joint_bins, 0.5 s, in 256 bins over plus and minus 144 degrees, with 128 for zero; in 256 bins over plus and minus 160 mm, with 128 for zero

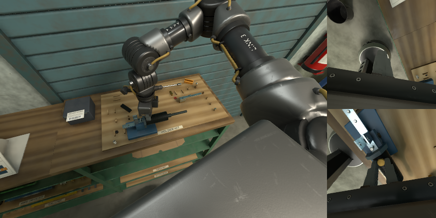R joints 105 22 -111 119 -70 5 129, 445 -152 108, 0 0 -100, 84 -54 0, 16. L joints 126 52 -122 125 -76 15 17, 429 358 192, 0 0 -100, 63 -78 0, 0. Torso joints 753. Base. Head -30 52. Camera 116 -37 592, 53 -31 -79, -50 -87 0

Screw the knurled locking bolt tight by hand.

128 128 128 128 128 128 111 73 128 128 128 128 128 128 128 1 128 128 128 128 128 128
